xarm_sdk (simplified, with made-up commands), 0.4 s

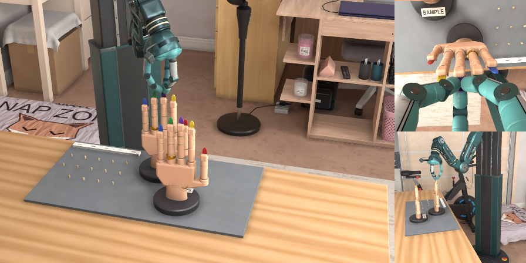R 465 -166 1126, 0 0 -100, -98 -21 0, 2, tips 0 -8 152, 9 5 152, -8 4 152. Base. Camera 1778 -823 1792, -76 44 -48, 50 87 1
arm.set_servo_cartesian([464.6, -165.5, 1126.1, -179.9, 0.2, -77.9])
arm.set_gripper_position(9)
arm.move_thumb(0.0, -8.5, 152.0)
arm.move_index(8.6, 5.0, 151.8)
arm.move_middle(-7.6, 4.4, 152.3)
base.move(0.0, 0.0, 0.0)

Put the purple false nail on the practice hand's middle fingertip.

arm.set_servo_cartesian([466.4, -166.8, 1113.3, -179.9, 0.0, -79.1])
arm.set_gripper_position(0)
arm.move_thumb(0.0, -2.6, 149.0)
arm.move_index(1.7, 1.0, 148.1)
arm.move_middle(1.3, -2.6, 146.4)
base.move(-0.1, 0.0, 0.0)
